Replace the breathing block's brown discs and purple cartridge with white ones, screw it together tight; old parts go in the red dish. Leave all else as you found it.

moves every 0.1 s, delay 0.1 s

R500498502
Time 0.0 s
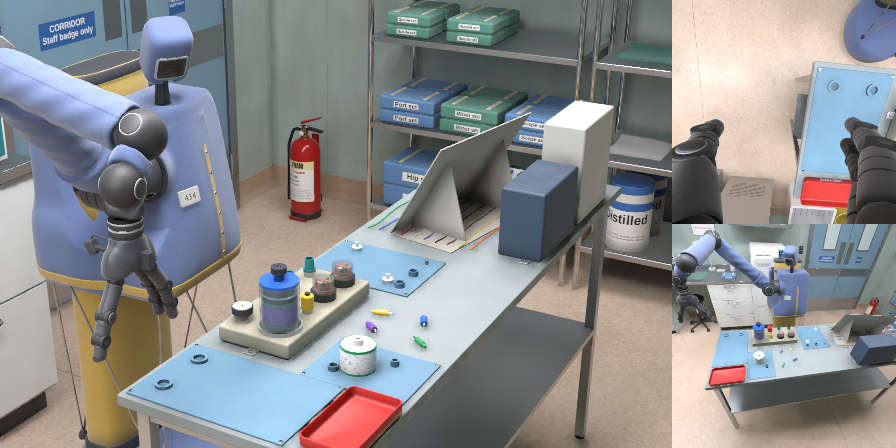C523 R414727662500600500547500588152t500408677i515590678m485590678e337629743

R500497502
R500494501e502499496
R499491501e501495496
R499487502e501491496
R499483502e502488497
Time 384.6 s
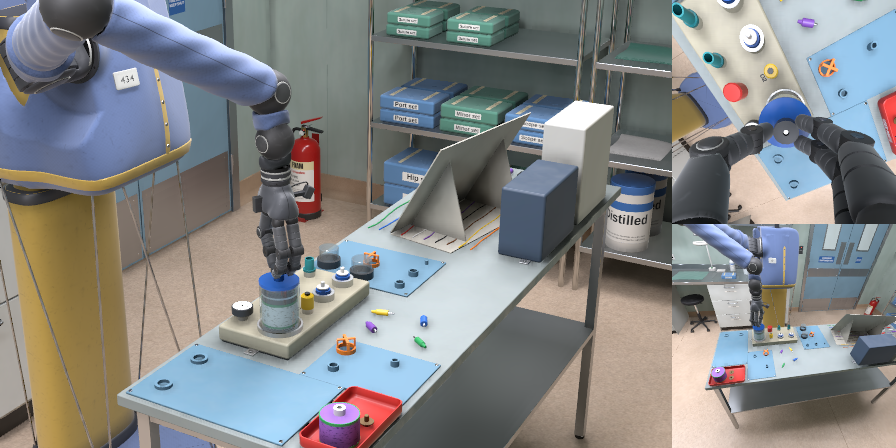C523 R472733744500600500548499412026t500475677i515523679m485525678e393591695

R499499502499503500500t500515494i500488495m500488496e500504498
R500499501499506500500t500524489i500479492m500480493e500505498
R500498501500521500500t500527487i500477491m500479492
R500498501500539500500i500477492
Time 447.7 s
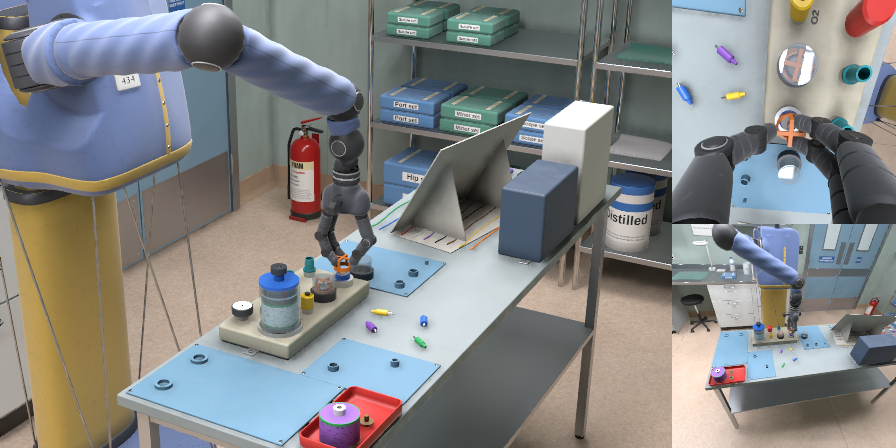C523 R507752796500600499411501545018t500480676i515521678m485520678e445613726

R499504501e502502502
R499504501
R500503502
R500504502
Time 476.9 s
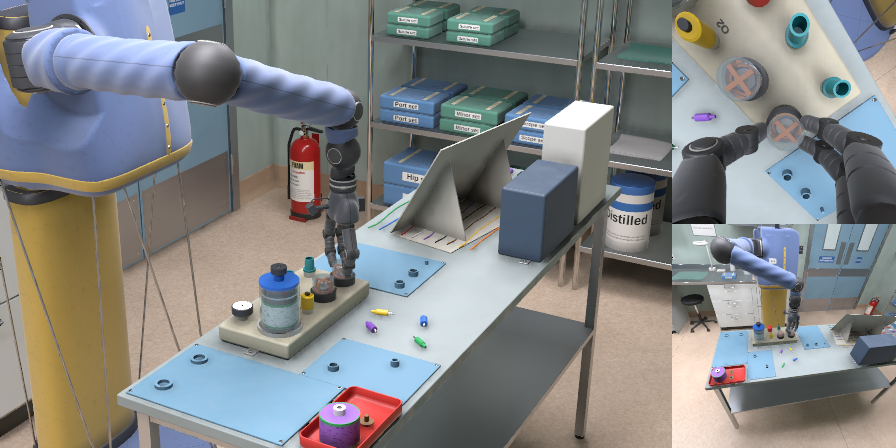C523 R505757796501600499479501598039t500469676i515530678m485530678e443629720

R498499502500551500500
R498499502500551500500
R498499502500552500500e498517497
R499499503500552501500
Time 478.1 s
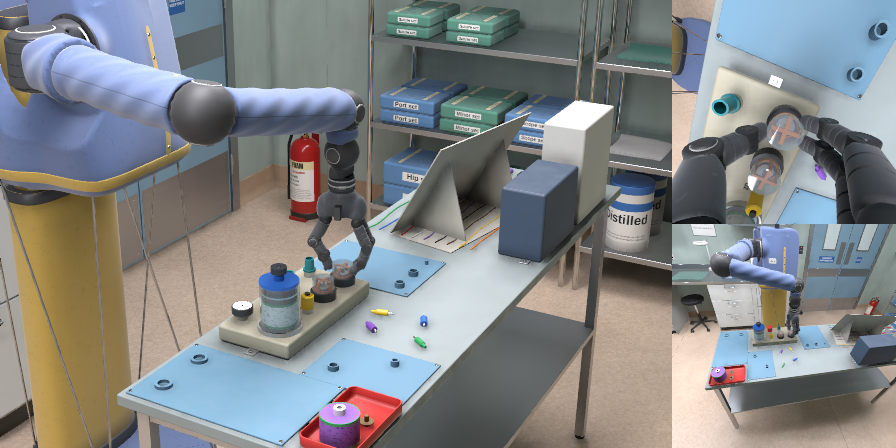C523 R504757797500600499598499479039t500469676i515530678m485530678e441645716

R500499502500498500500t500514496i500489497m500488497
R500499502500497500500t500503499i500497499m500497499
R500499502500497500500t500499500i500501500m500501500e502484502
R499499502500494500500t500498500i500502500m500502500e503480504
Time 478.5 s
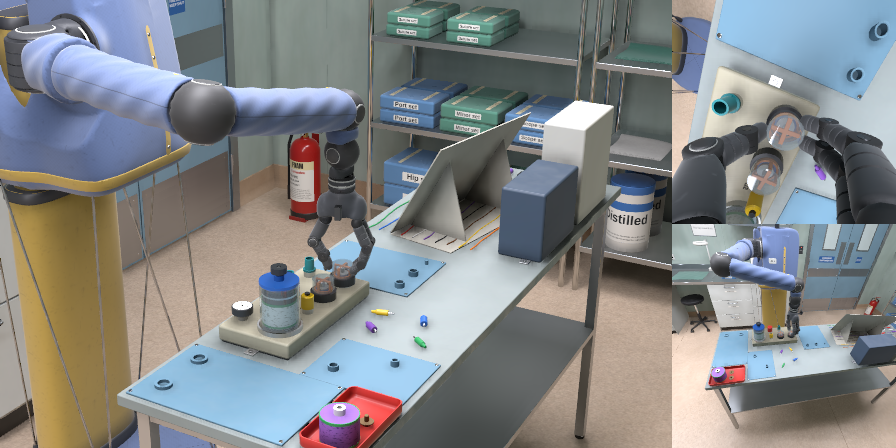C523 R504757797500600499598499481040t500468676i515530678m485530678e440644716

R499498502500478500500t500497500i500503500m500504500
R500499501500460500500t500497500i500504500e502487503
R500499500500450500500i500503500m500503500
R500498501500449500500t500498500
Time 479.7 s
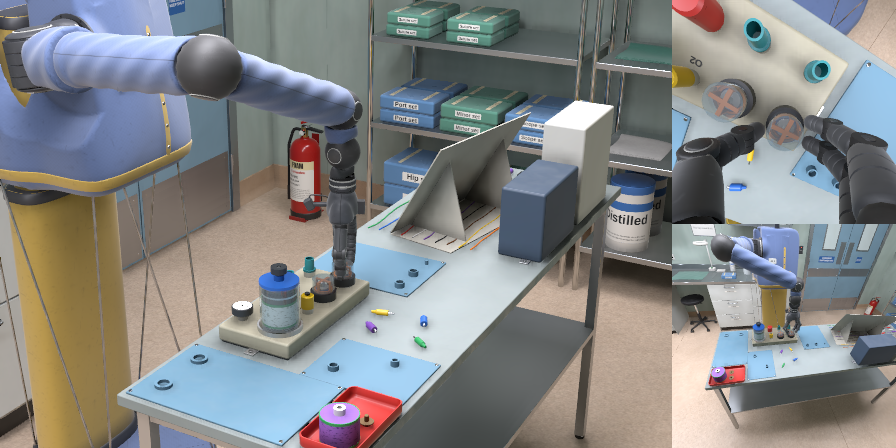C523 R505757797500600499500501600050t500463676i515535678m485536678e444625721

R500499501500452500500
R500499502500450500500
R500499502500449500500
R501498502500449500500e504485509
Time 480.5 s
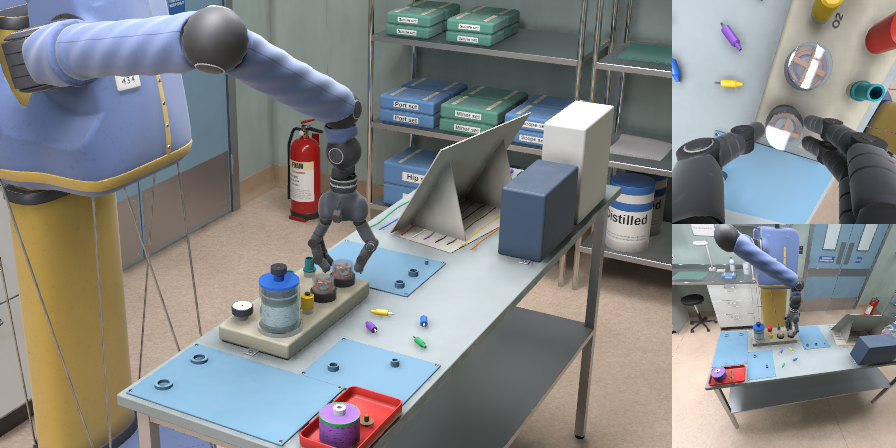C523 R505757797500600499401500515050t500463676i515535678m485536678e446613728

R500498502501448500500e503482511
R499499502500448500500
R499498502500447499500
R499499502500447500500e504483514
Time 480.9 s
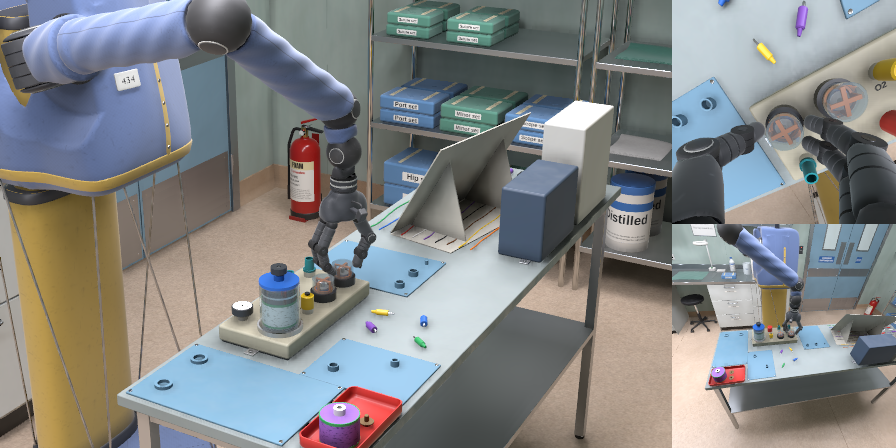C523 R505757797500600499417500444050t500463676i515535678m485536678e448605733

R499498501500447500500
R498499502500447500500
R499499502501447500500e503483515
R499499501501446500500
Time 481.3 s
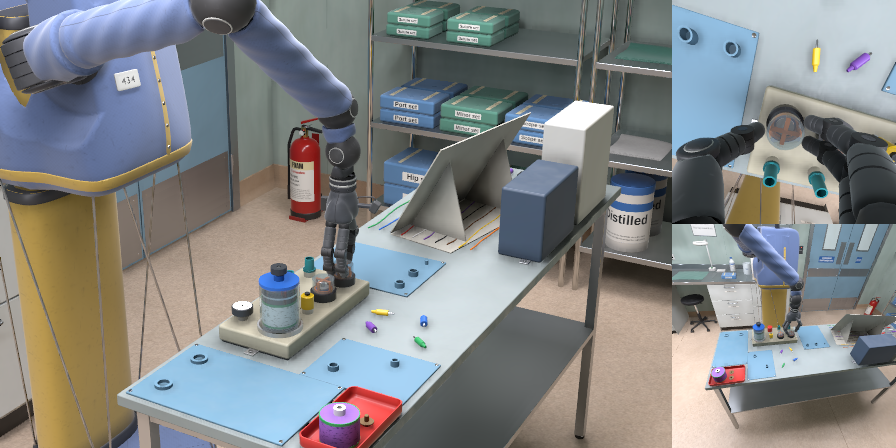C523 R505757797500600499479499402050t500463676i515535678m485536678e449598739

R499498501500458500500
R498498501500479500500
R500498501500494500500
hold
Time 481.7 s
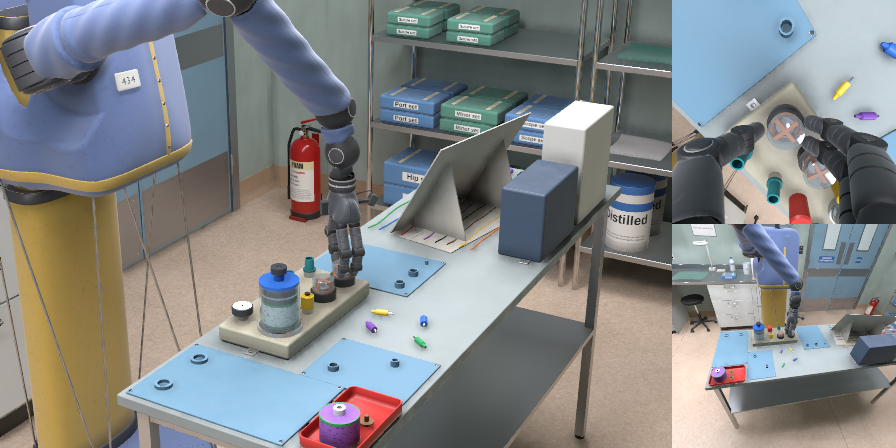C523 R505757797500600499536499407050t500463676i515535678m485536678e450592745

hold
R499499502500502500500t500505500i500495500m500495500e500506495
R499499502500503500500e499511491
R499499501500503500500e499514489
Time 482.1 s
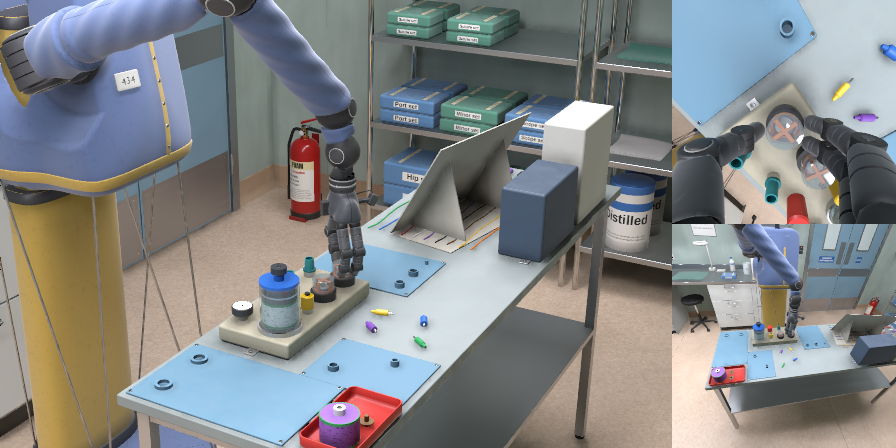C523 R505757797500600499536499407049t500464676i515535678m485535678e450592744

R500499501500503500500t500505500i500501500m500495500e498514488
R500499501500503500500t500504499i500497499m500497499e498513488
R500500502499506500500t500512497i500491498m500492498e498519485
R500499502499522500500t500519494i500484496m500486496e496526479
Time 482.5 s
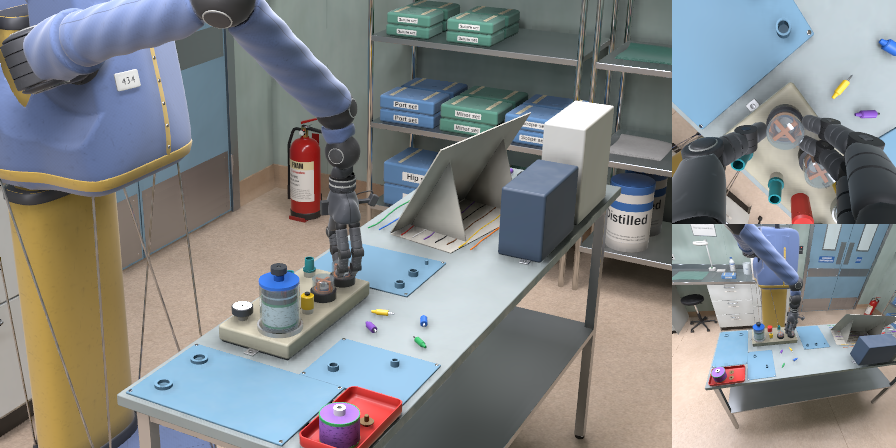C523 R505757797500600500532500405042t500468677i515533678m485531678e449597739

R500499502500539500500t500521493i500484496m500484496
R500499501500549500500t500521492i500482495m500483495
R501499501499552500500e497519487
R501499501499552500500
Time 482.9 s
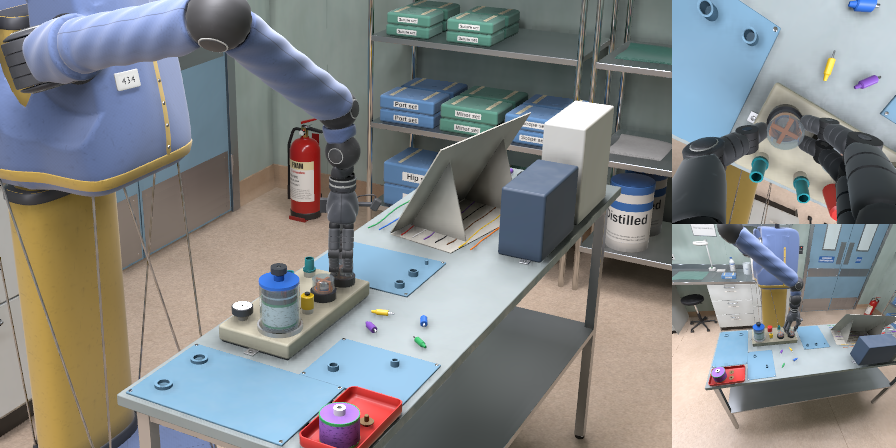C523 R505757797500600500485500401039t500469676i515530678m485530678e447606732

R501499501499552500500t500521493
R500499500500553500500e496520488
R500499500500553500500
R500499500500552500500
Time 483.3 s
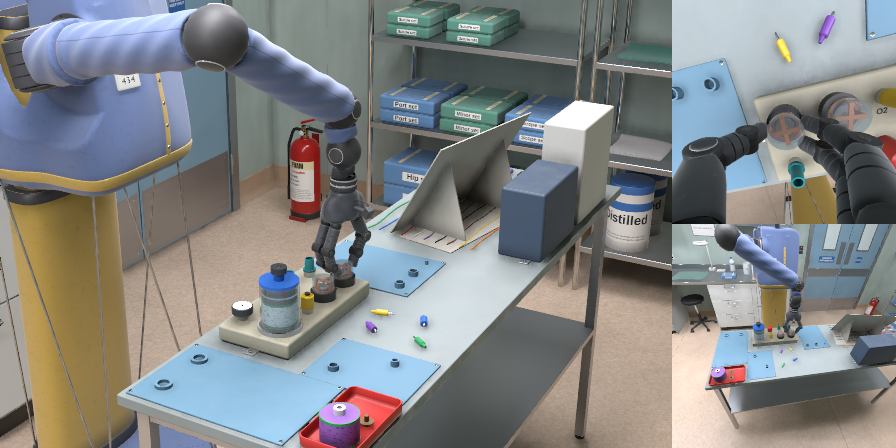C523 R505757797500600499421500438038t500469676i515530678m485530678e446614727

R500499500499552500500e498519492
R499499500499552500500
R499499500499552500500
R499499500500551500500e497512494
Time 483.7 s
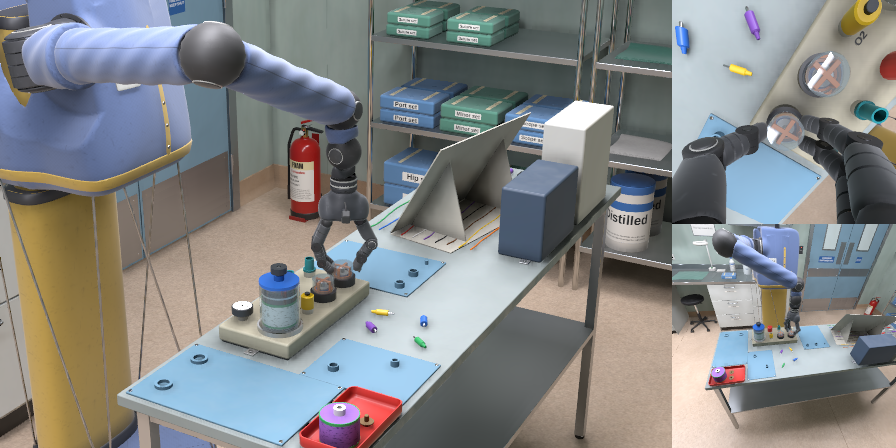C523 R505757797500600499400500508038t500469676i515530678m485530678e445621723

R499499500500549500500e499505498
R498499501500547500500
R498499501500548500500
R498499501500550500500e497517494
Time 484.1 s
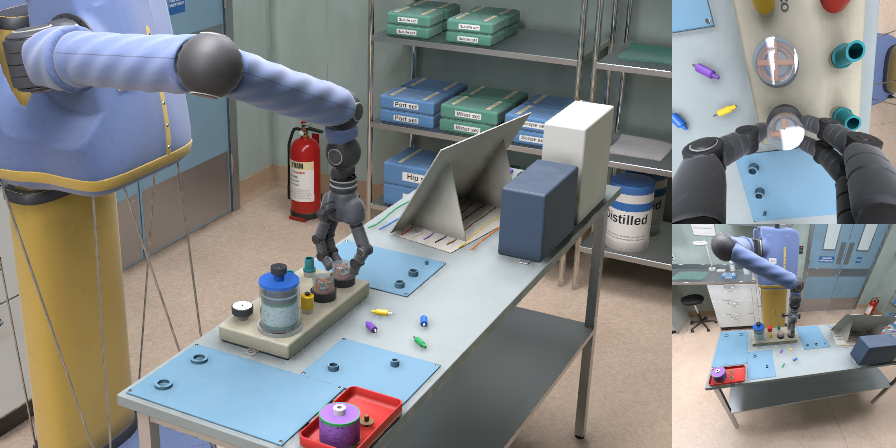C523 R505757797501600500430501572038t500469676i515530678m485530678e444625721

R498499501499544501500
R498499501499534501500
R498499502500528500500
R498499502500527500500
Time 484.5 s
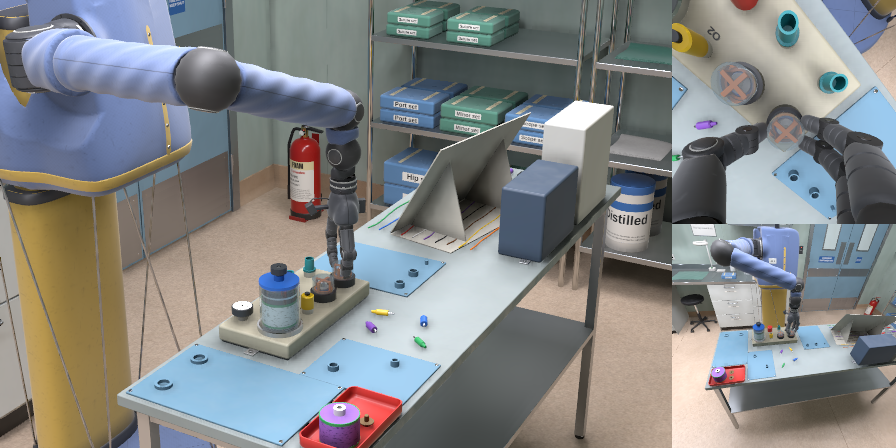C523 R505757796500600499484501599038t500469676i515530678m485530678e443631719

R498499502500527500500e500504500
R498499502500526500500e503490505
R498499502500518500500e502487504
R499499502500509500500i500485496m500482495
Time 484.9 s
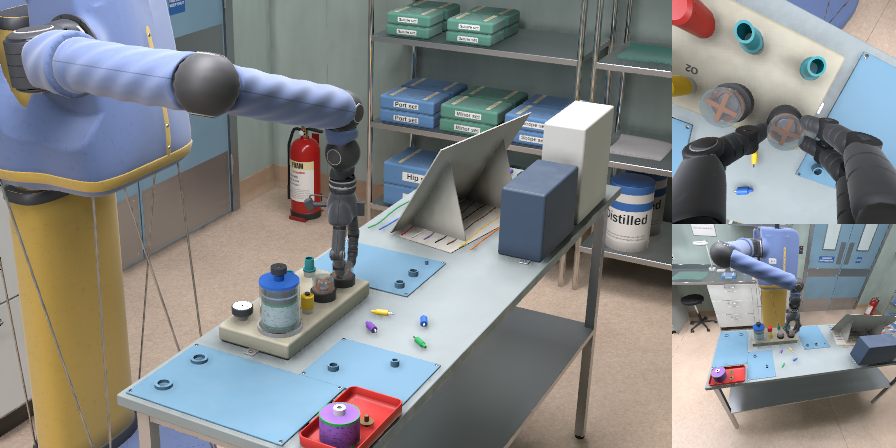C523 R505757796500600499521501598039t500469676i515530678m485531678e443631719

hold
hold
Rt500513496i500491498m500489497
Rt500502500i500498500m500498500
Rt500499500i500501500m500501500
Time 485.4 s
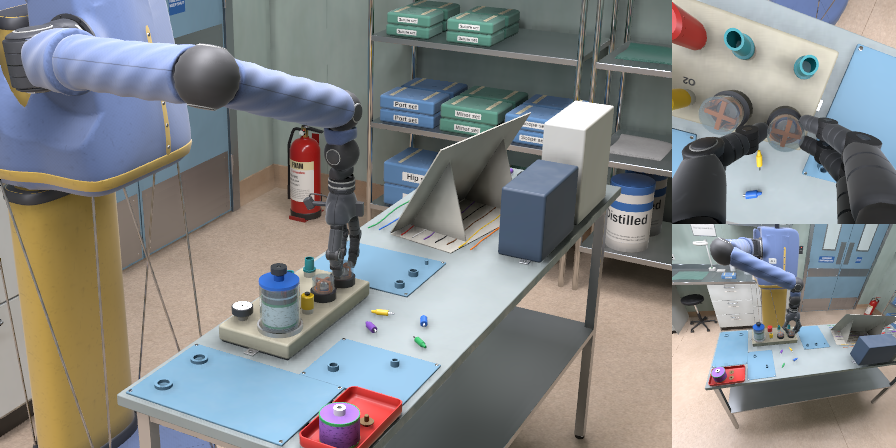C523 R504757796500600499528500596039t500469676i515529678m485532678e443629719

Rt500497500i500503500m500502500
Rt500497500i500504500m500503500
Rt500494500i500507500m500506500
Rt500494500i500508500
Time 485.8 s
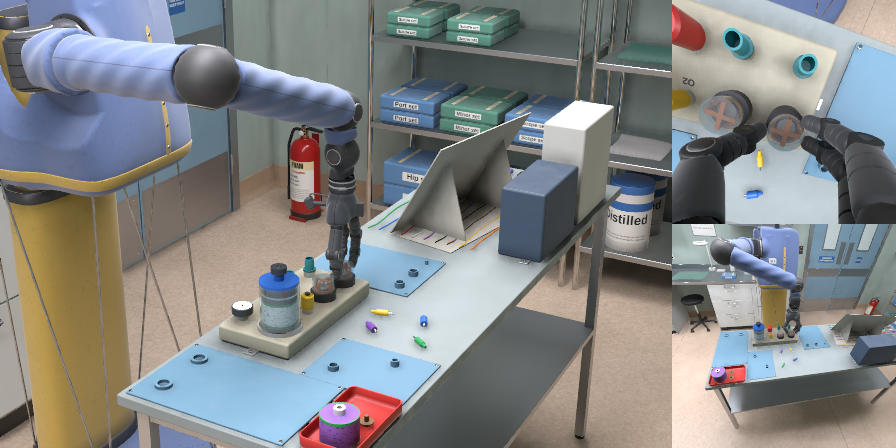C523 R505757796500600499529500596046t500466676i515533678m485534678e443629719

hold
Ri500503500
hold
R500496501
R500491501
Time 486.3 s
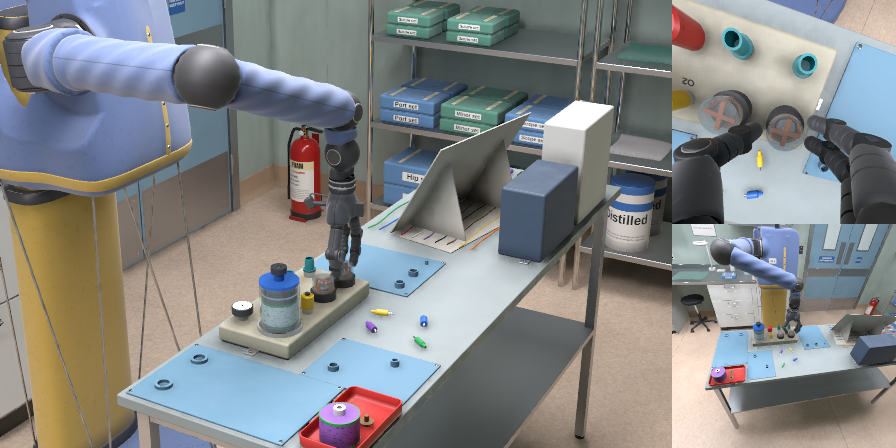C523 R505757796500600499529500596057t500460676i515539678m485539678e443629719

R500486502
R499484502
R499485501
R500490500
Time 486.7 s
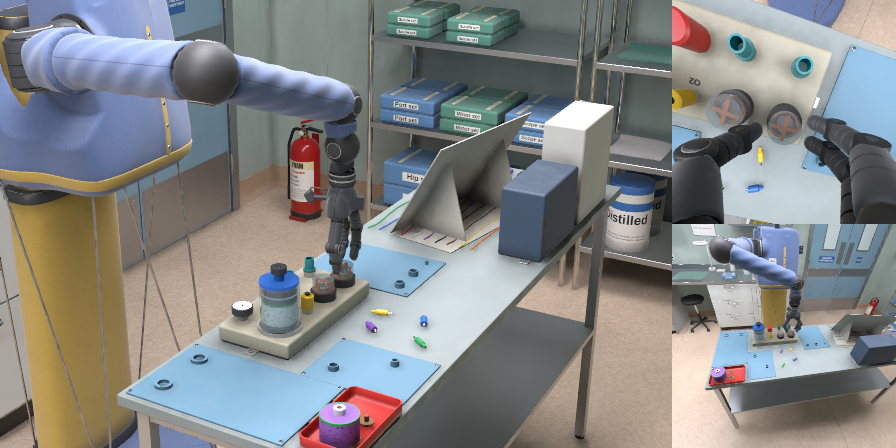C523 R505753797501600499529500596057t500460676i515539678m485539678e442627719

R500495501
hold
hold
R498487499500501500500t500497500i500502500m500502500
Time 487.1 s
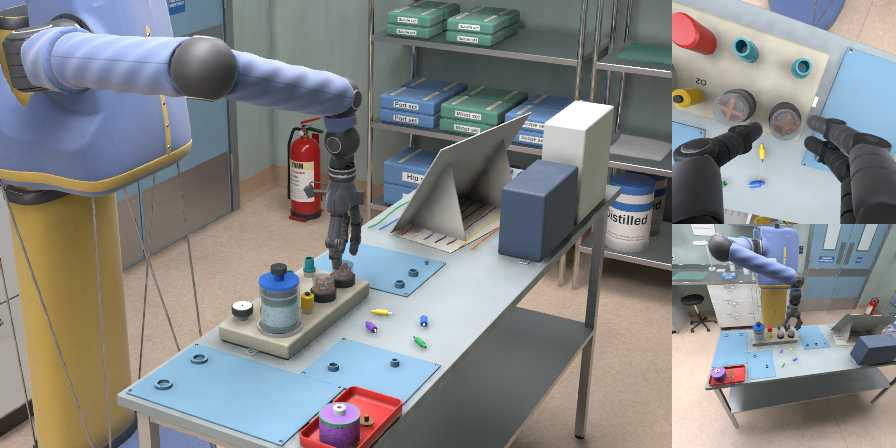C523 R505751796500600499529500596057t500460676i515539678m485539678e442625719

R494474495500502500500t500489500i500511500m500511500e489484492
R486462485500504500500t500481500i500519500m500519500e479475485
R478458477499505500500t500475500i500525500m500525500
R474454471500506500500t500472500i500527500m500527500
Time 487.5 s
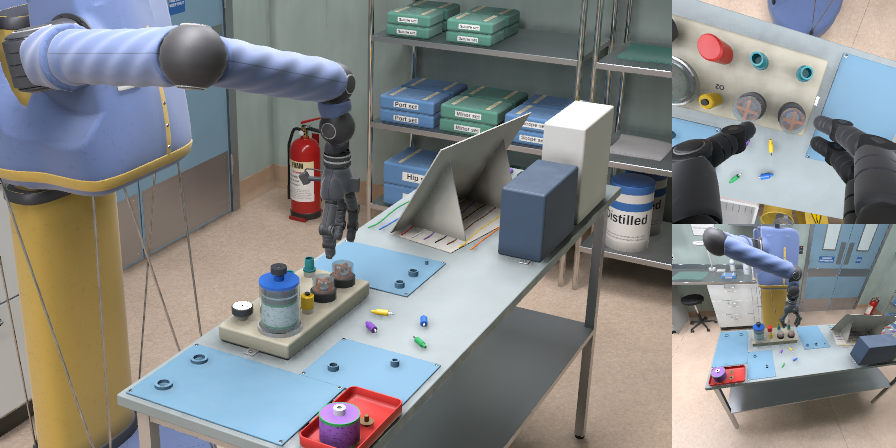C523 R501740792501600499533500594082t500447677i515552678m485552678e437619716

R473454470500507501500t500472500i500528500m500525500
R474453470500507501500t500477500i500524499m500520500e459474477
R474453470500507501500i500515499m500516499e458473480
R473452470500507501500t500494500e455474480
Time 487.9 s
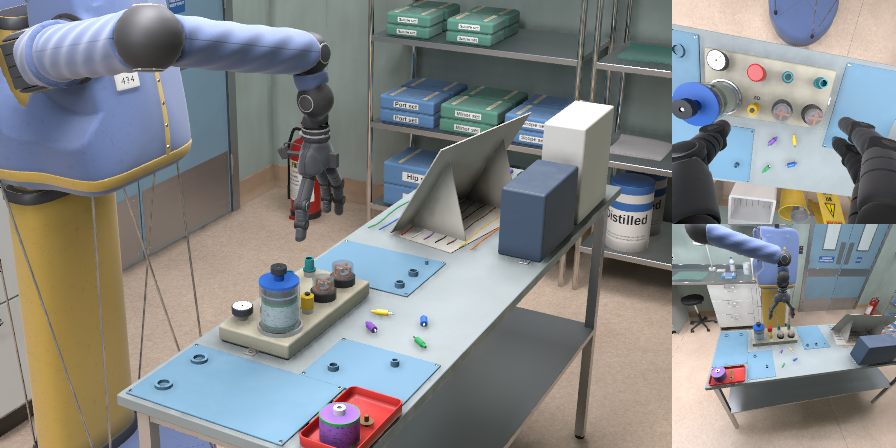C523 R490721779501600500541500591146t500414677i515584678m485581679e421608705

R473452470499507501500t500497500i500502500
R473453470499506501500
R473454470500506501500
R475456471500506501500e456483487
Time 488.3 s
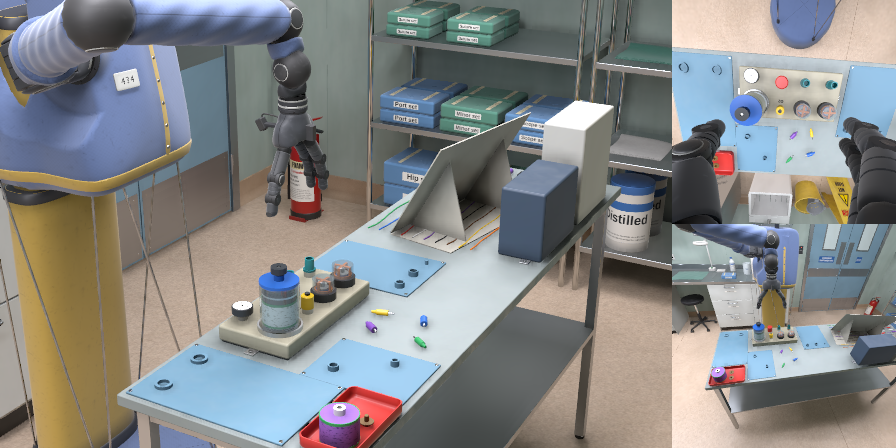C523 R479702766502600499550500587152t500410677i515588678m485588678e402598697

R477460474500506501500t500501500e461482492
R482473480499505501500e469481497
R487487487e478483500
R494497494e488485503
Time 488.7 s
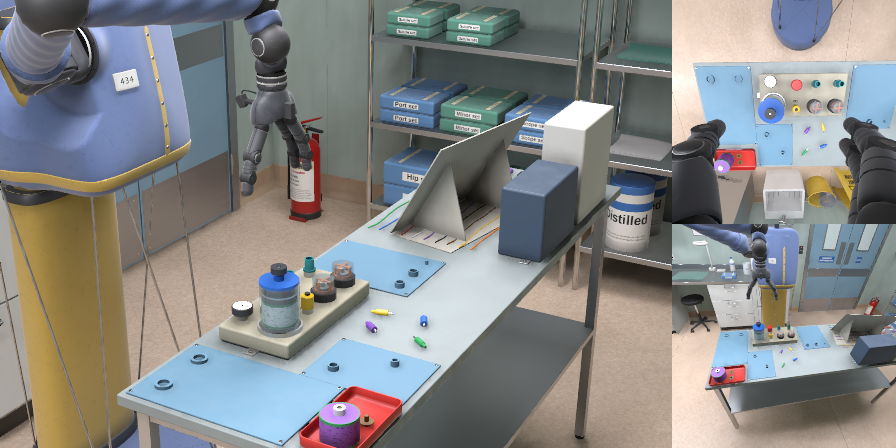C523 R470688755502600499556500583152t500411677i515588678m485588678e384590692

R498500499500501501500e494489503
Re498495502
R499499501
hold
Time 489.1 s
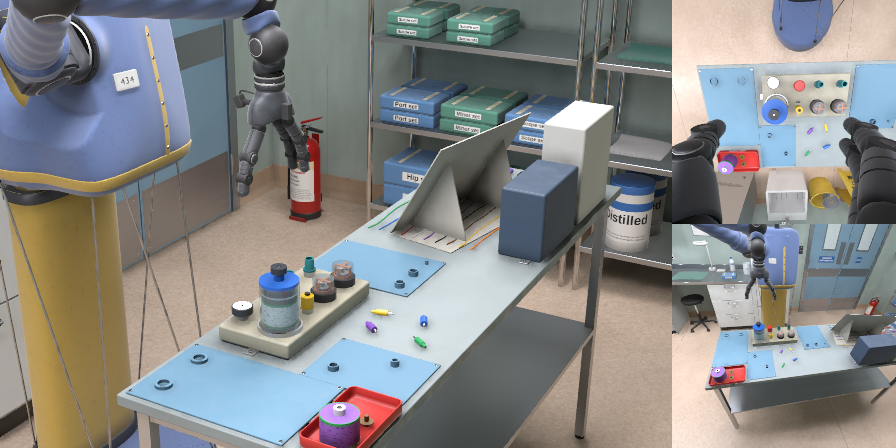C523 R469689754500600499557500582152t500411677i515588678m485588678e382584694

hold
hold
hold
hold
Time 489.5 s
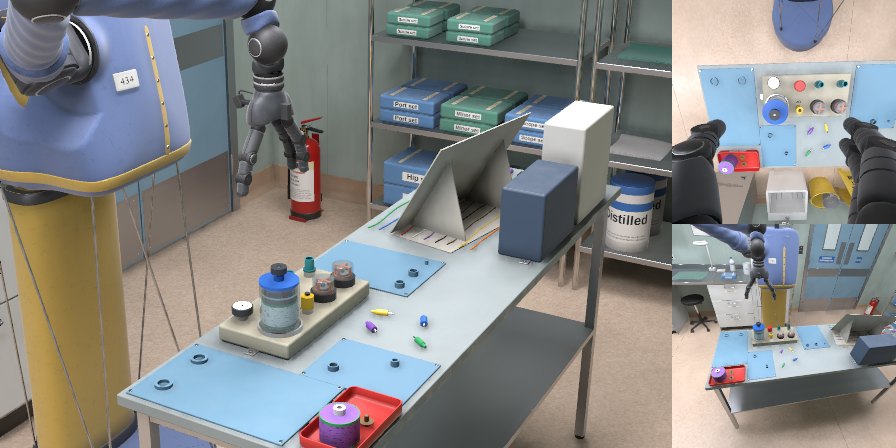C523 R469688754501600499557500582152t500411677i515588678m485588678e381584694

hold
hold
hold
hold
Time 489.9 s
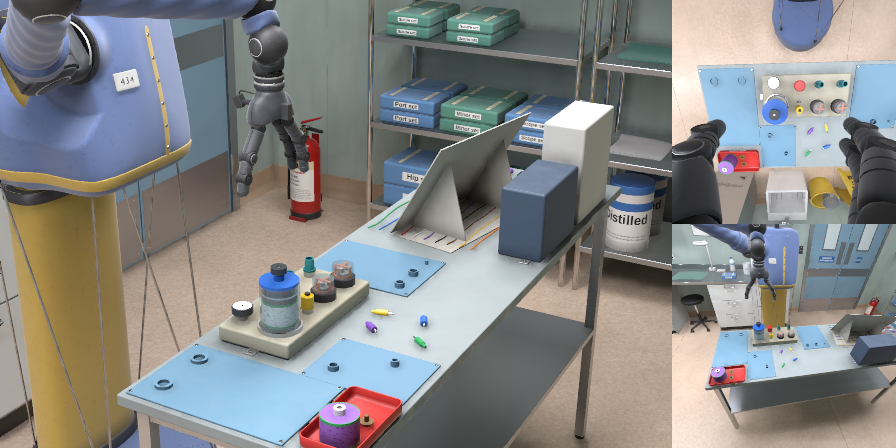C523 R469688754501600499557500582152t500411677i515588678m485588678e381584694

hold
hold
hold
hold
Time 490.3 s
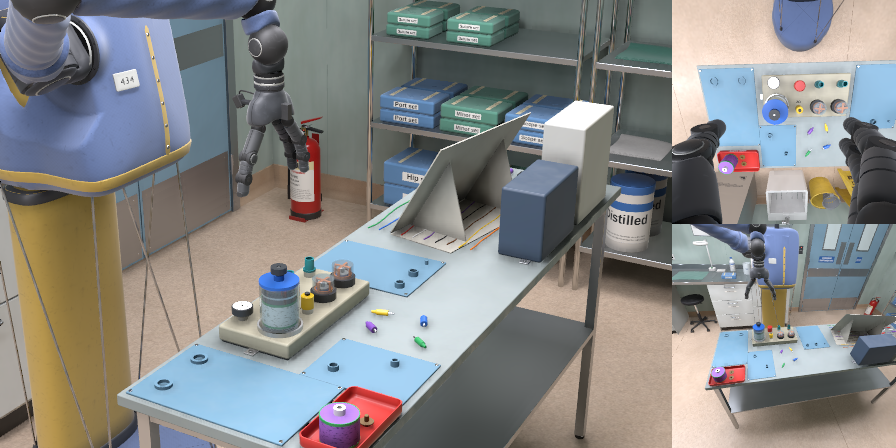C523 R469688754501600499557500582152t500411677i515588678m485588678e381584694

done
